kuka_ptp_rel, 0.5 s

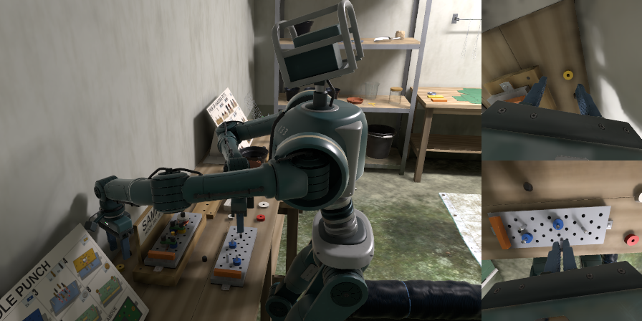R joints 73 12 -95 121 72 -92 101, 254 16 93, -1 -1 -100, 17 -99 0, 7. L joints 88 21 -110 57 -80 72 -85, 592 172 81, 0 1 -100, 86 -51 0, 57. Torso joints 417. Base. Camera 50 1036 781, 17 -90 -40, -98 -18 -2

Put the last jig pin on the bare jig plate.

R: PTP_REL {A1 -2.15, A2 -1.17, A3 -2.42, A4 -2.09, A5 -3.12, A6 1.59, A7 -0.13}
R: GRIP(0.0)
